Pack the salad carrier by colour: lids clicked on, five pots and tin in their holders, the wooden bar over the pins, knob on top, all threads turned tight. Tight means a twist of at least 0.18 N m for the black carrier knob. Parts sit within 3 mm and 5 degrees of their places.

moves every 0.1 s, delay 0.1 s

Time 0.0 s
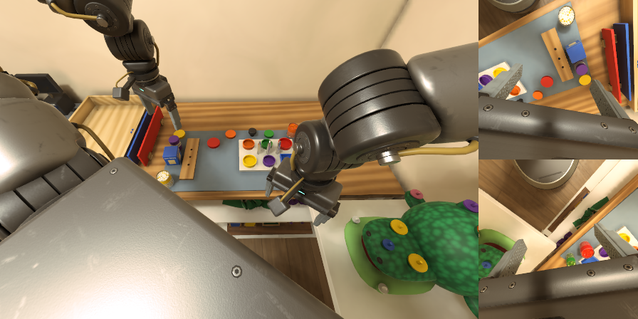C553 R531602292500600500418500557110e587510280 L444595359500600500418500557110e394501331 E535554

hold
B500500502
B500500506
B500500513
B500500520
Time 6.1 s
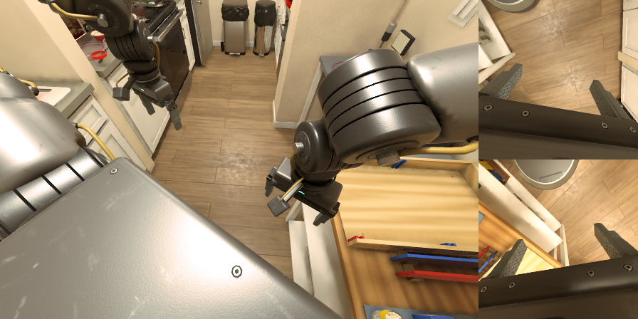C553 R531602292500600500418500557110e587510280 L444595359500600500418500557110e394501332 E535554

B500500428
R500499497 L500499498 B500500423
B500500420
B500500418
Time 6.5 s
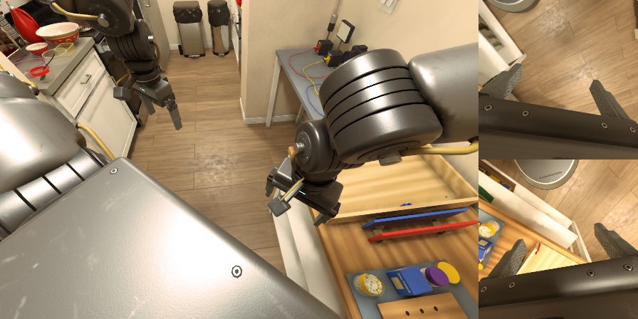C553 R532602292500600500418500557110e586510283 L444595359500600500418500557110e391500329 E535554

L501500500 B500500418
B500500420
B500500424
R500500499 B500500430
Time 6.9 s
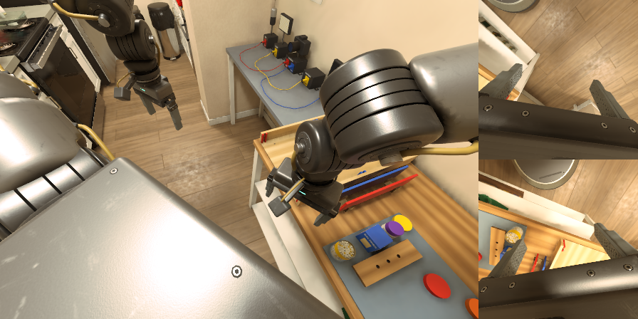C553 R531602291500600500418500557110e587510279 L444595359500600500418500557110e394500331 E535554

B500500436
B500500445
L499500500 B500500456
B500500468
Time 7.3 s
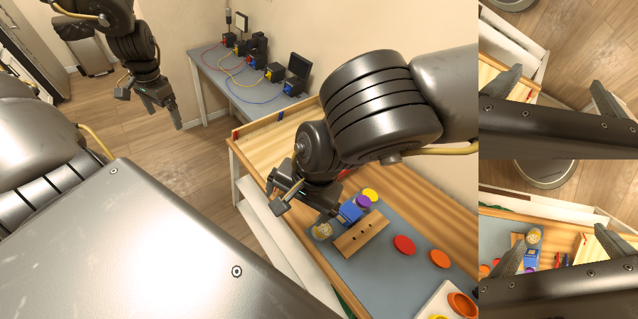C553 R531602291500600500418500557110e587510280 L444595359500600500418500557110e394500332 E535554

L498499499 B500500480
R498500500 L498500499
L498500499
hold
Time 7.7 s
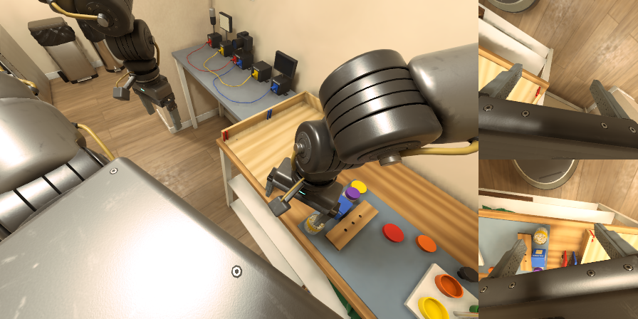C553 R531602292500600500418500557110e587510280 L444595359500600500418500557110e394500332 E535554

hold
hold
hold
E493500
